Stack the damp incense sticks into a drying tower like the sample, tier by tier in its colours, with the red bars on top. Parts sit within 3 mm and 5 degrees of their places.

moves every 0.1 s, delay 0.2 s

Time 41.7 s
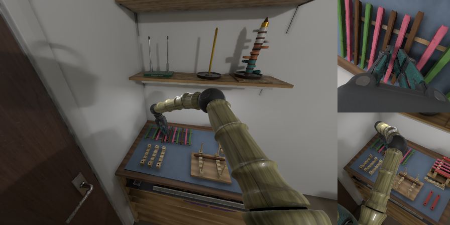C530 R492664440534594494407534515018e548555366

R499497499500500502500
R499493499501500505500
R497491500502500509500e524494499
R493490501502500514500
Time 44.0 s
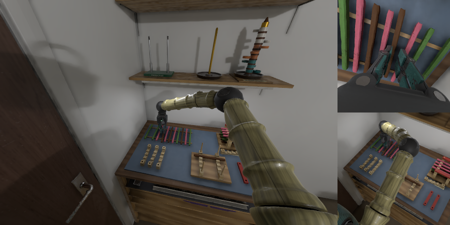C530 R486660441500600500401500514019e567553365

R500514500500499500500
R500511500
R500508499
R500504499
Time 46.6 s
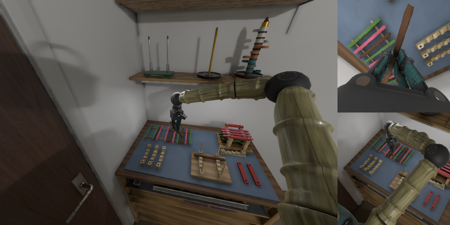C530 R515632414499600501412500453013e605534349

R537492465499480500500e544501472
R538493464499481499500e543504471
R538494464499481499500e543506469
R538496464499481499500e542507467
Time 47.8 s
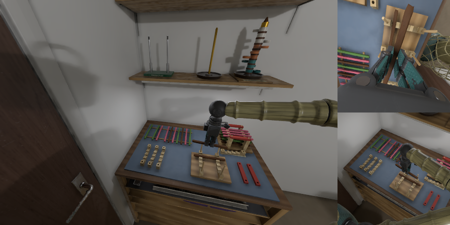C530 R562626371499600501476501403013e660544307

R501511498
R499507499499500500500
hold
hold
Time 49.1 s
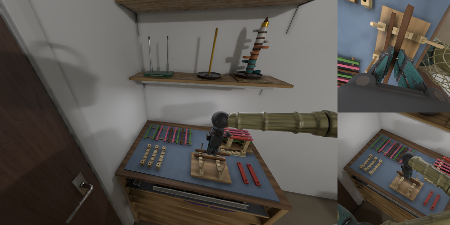C530 R566642368500600499481499402013e664551305

R500528500e498509507
R500519499
R499511499
R499507500
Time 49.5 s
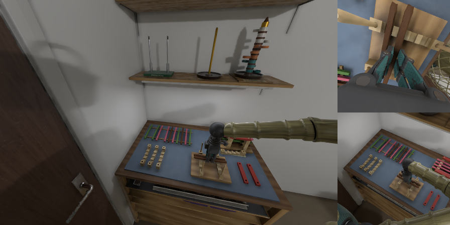C530 R566658368500600499481499402013e662555309

hold
hold
hold
hold
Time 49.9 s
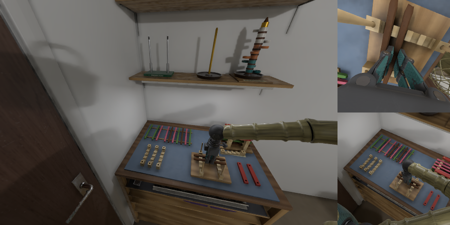C530 R566661368500600500481500402013e661556311

hold
hold
hold
R499499500500500500504
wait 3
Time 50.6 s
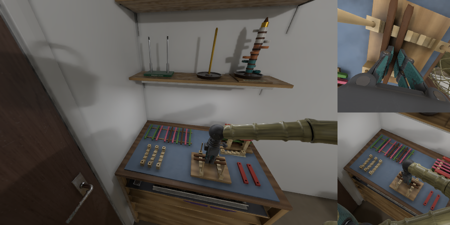C530 R566661368500600500481500402017e661556311

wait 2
R500490499
R500479499500501500500
R499464499500506500500e505492489
R498454500500511500504e504489488
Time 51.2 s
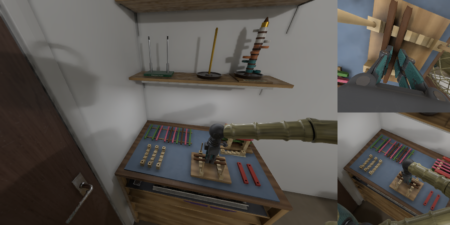C530 R566658368500600500481500402018e662556310

R496450503500516499500e501485492
R491452508500518499500
R482460519500519500500
R473471528500520500500
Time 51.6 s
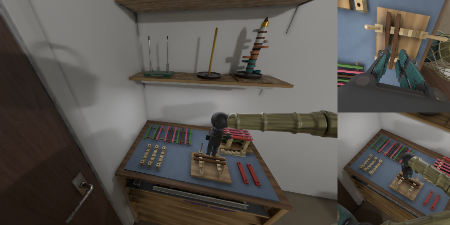C530 R565638369500600500463500407022e663551306

R467483535500520500500
R465491537500520500500e462481537
R465498537500520500500e462487537
R465502538500520500500e460489536
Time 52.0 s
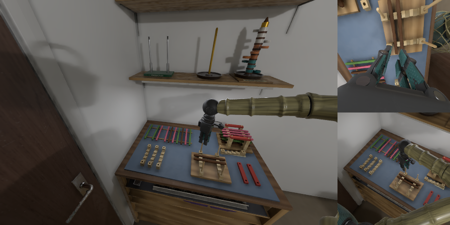C530 R553627382500600500438500422022e653540315

R465506537501519500500e459492534
R465508537501519500500e459496533
R465510537501520501500e458498532
R466512538501520501500e458501530
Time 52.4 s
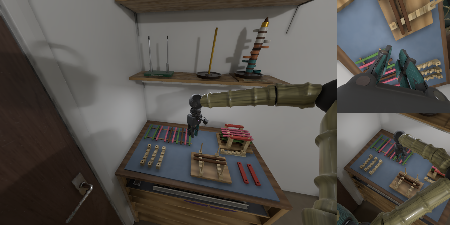C530 R538629397500600500418500443022e635534330

R466515537501519500500e458505529
R466517536501519500500e457507528
R467518535501520500500e458510526
R468520535501520500500
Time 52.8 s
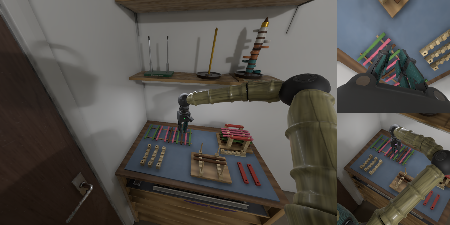C530 R522634413500600499405500470022e616535344

R469524534501519500500
R471527533502519500500
R477528526502518500500e468520517
R484527518501516500500
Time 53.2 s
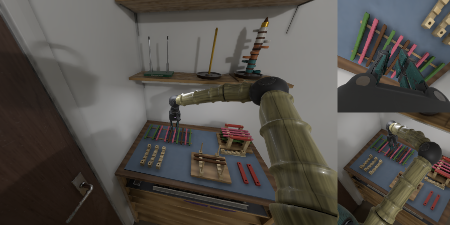C530 R508644428500600499400500498022e596540355

R493523510501510501500
R498518504501505501500
R501512500
R500507499
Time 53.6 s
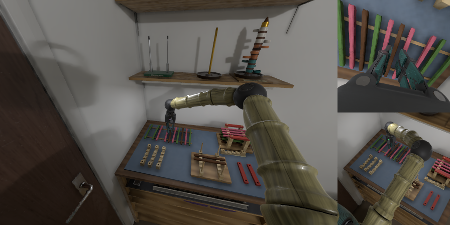C530 R502654435500600499402500518022e585547360

hold
R500501500
hold
hold
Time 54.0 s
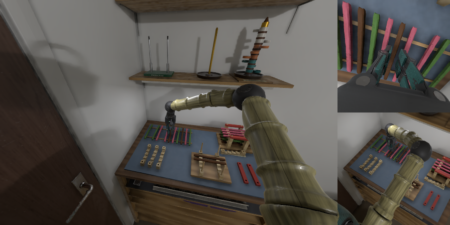C530 R502657435500600500402500519022e584548361

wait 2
R500504505
R501508510500501500500
R501514513
R502517512e495516505
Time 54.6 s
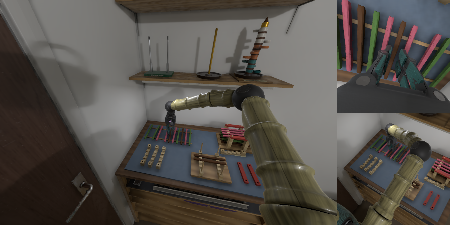C530 R502658436500600500402500519022e584549361

R501516507e497514504
R501512502e499508502
R500507500e498504502
R499505499e499503501
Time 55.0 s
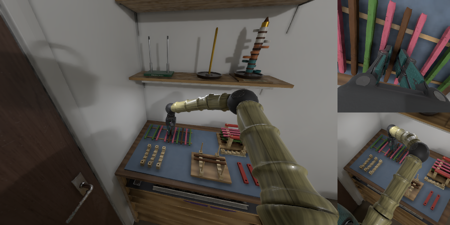C530 R503665440500600500402500520022e582555363

hold
R500501500
R501499500500500500490
hold
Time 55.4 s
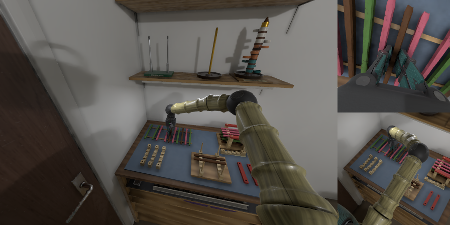C530 R503667440500600500402500520022e581556363

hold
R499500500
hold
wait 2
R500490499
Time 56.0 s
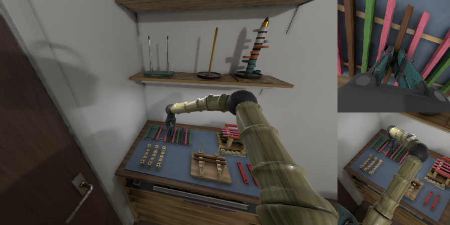C530 R503667440500600500402500520013e581556364

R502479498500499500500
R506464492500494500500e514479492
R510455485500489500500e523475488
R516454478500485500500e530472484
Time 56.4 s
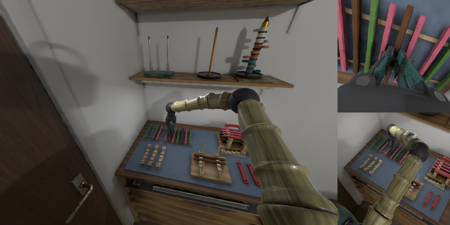C530 R504661439500600500402500518014e582553363

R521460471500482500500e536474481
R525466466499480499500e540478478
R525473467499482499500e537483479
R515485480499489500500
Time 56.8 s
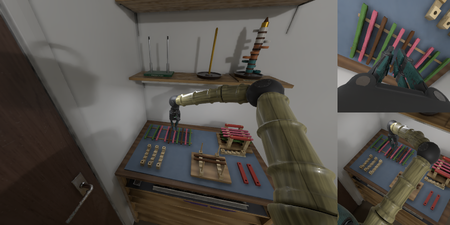C530 R511643429500600501400500495012e595542356

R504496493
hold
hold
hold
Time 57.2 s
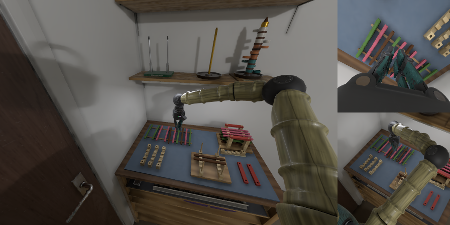C530 R517637422500600500402500481012e605537350

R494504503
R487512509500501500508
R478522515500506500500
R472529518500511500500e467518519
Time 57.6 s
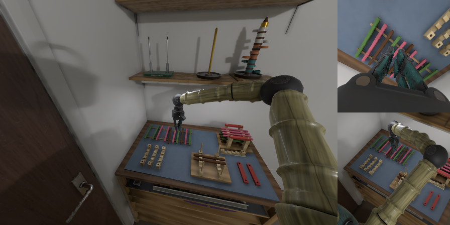C530 R515638424500600500402500481012e604538351

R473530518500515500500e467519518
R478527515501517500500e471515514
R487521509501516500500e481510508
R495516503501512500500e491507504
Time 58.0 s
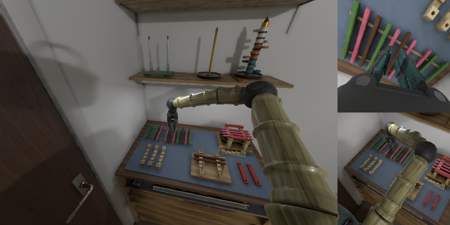C530 R505650430500600499400500499020e592544358

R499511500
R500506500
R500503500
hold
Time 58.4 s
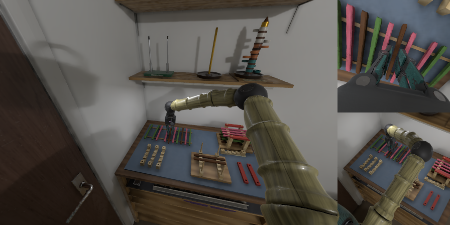C530 R502656432500600500401500513020e586548360

hold
hold
R498503505500501500500
R497507511
R498514513
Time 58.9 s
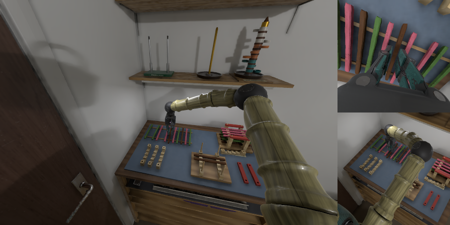C530 R502657432500600500401500513020e586548360

R500517512
R501516507e496512504
R500511502e499510503
R500508500
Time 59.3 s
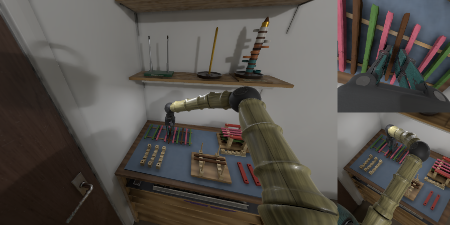C530 R502662437500600500401500513020e582552362

R500505500
R500502500
hold
R500500499500500500492
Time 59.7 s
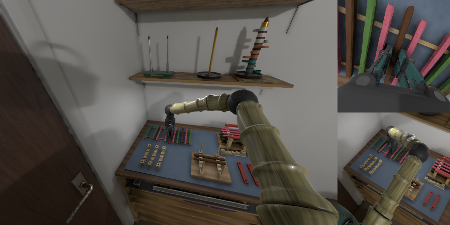C530 R502666438500600500401500513020e582555363

hold
hold
hold
hold
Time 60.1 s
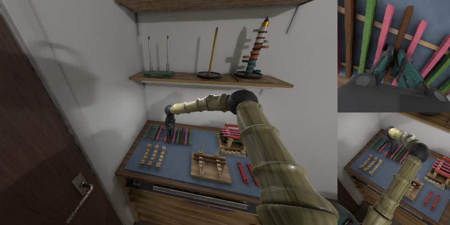C530 R502667438500600500401500513013e582556363

hold
R500490500
R501478498500499500500
R505464492500495500500e513479492
R510456485500489500500e523476488
R516455479500485500500e530474484
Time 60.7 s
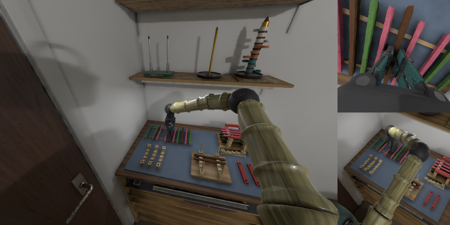C530 R502662437500600500401500513013e582553362

R522460473499482500500e535475481
R526466467499480500500e540478479
R528470464499480500500e543482477
R529475462499480499500e543486475
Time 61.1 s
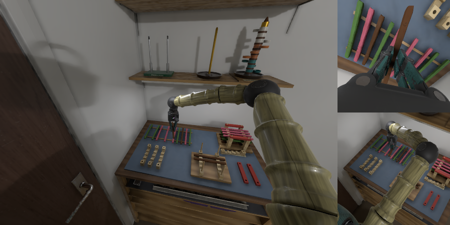C530 R509644429500600500400500493013e595542356

R531480460499480499500e542489474
R531483459499480500500e544492472
R532486459499480500500e544496471
R533488458499480500500e542499470
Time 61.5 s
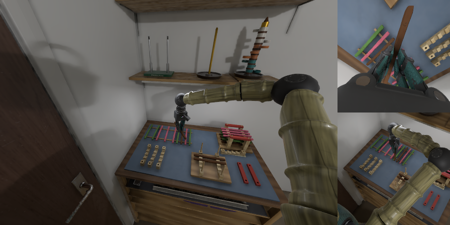C530 R521633413500600501407500464013e614535345

R533491457499480499500e543502468
R533492457499480499500e542505467
R533494457499480499500e541508466
R533496458499480500500e540510464
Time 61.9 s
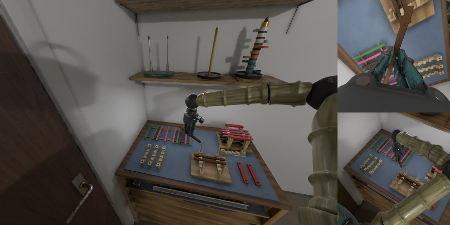C530 R536628396500600501421500438013e633534332

R533497457499480500500e540513462
R533499457499480499500e539518462
R532501458499480499500
R528504463498480499500
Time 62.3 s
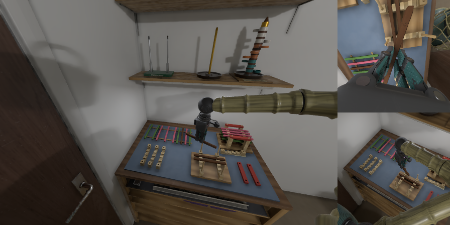C530 R550625378499600501443501418013e651538316

R523506469498480500500
R514509482499484500500
R506511492499488499500
R501510498499493499500
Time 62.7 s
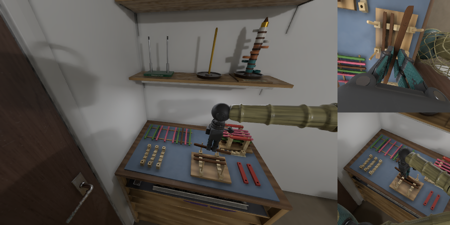C530 R562626363499600500469500405013e664547301

R499507499
R500503499
hold
R499500500
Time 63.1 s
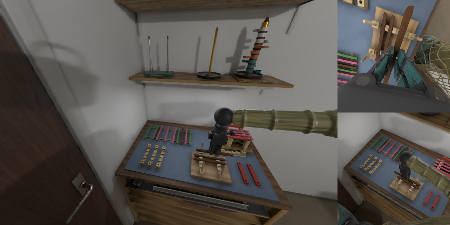C530 R564631361500600500480500402013e666549300

hold
hold
hold
R500510500
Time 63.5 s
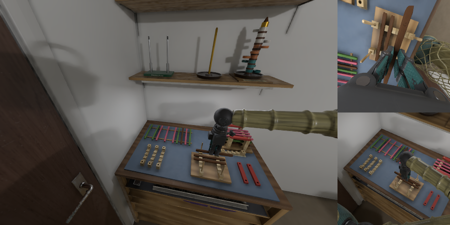C530 R564631361500600500480500402013e666549300

R500522501e500509505
R499536501e499514509
R500545500
R500545500
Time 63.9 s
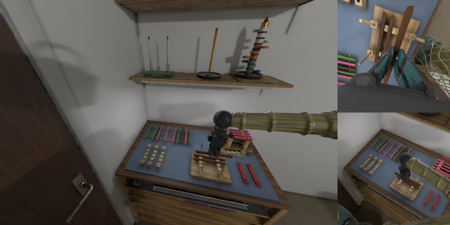C530 R564635361500600500480500402013e666551301

R499538500
R499528499
R500519499
R500512500
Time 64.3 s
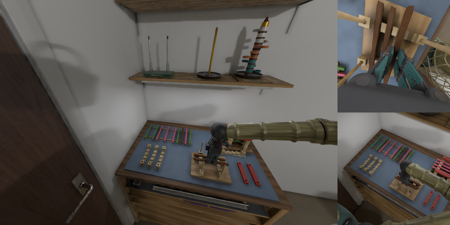C530 R564654361500600499480499402013e664555306

R499507500
Re501504500
hold
hold
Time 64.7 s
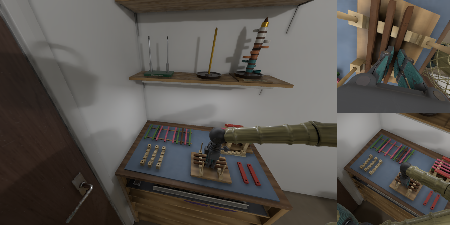C530 R564660361500600499480499402013e663557308

R500500500
hold
hold
R500500500500500500504
hold
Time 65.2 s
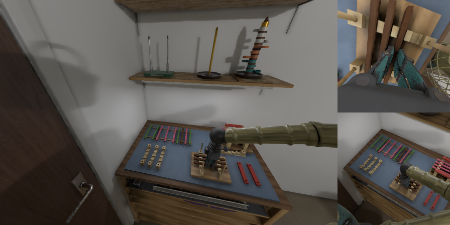C530 R564660361500600500480500402013e663557308

hold
hold
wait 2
R499490500
R499478499500501500500
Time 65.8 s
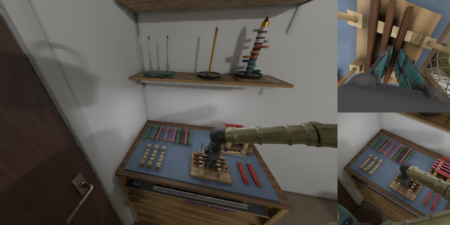C530 R564660361500600500480500402017e663557308

R499465499501506500500
R498455501500511500504e504489489
R495451507500515500500e499485495
R492455514500518500500e492481503
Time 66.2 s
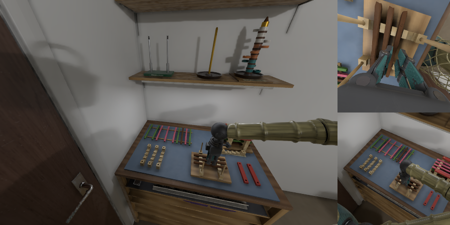C530 R564649361500600500474500403017e665555305

R487462525499520500500e484477514
R483469533499520499500e477476523
R479479540500520499500e472477529
R477489543500520500500e469482532
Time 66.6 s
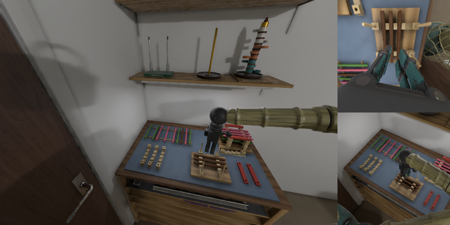C530 R560631369500600500450500414021e662547306

R477497544500519500500e468486533
R477503544501519500500e467490533
R477508544501519500500e466493533
R477511544501520500500e465497532
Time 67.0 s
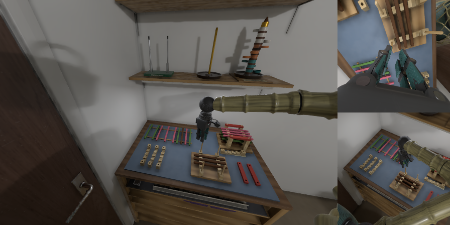C530 R551627387500600499427500432021e648539319

R478515543501520500500e465500531
R479518542501520500500e465503530
R479521541501519500500e466506529
R480524540501519500500e465509528
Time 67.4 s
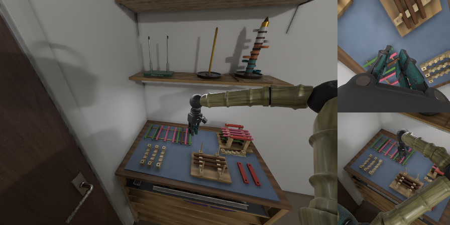C530 R541632406500600499410500456021e633537333

R481527539501520500500e466512526
R482529536501520500500e468515524
R486531529502520500500e473515520
R490530520502519500500e480514515
